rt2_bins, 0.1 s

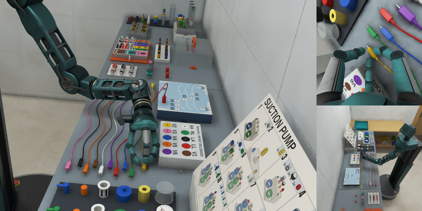R 448 -439 31, -4 -58 -81, 5 81 -58, 23, tips 0 -20 152, 17 10 152, -17 10 152. Base. Camera 242 -1289 705, 23 85 -48, 97 -22 9

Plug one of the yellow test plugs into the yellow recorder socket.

0 128 128 124 128 128 128 218 128 129 128 127 128 128 129 128 128 128 128 128
